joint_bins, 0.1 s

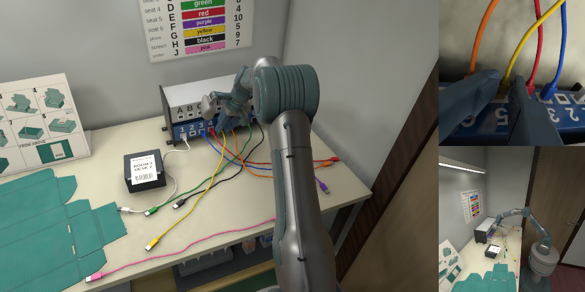R joints 8 41 79 28 50 -30, 731 -2 55, 26 33 -91, -14 94 30, 16. Torso joints 35. Base. Camera -94 175 724, 73 -15 -67, -22 -97 -2

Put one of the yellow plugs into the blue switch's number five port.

128 122 133 126 127 132 75 128 128 128 128
